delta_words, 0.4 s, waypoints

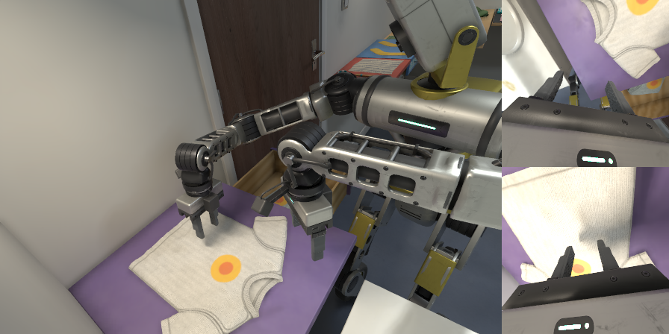R -191 517 483, -7 99 -8, 56 10 82, 44. L 46 434 354, 0 100 0, -28 0 96, 79. Base. Camera 719, -9 58 81, 99 15 0

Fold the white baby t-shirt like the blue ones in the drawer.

R left 21 down 6 away 25 tipaway 1 cw 1 tipright 1 L left 19 down 29 away 10 cw 15 close 7 B500500500
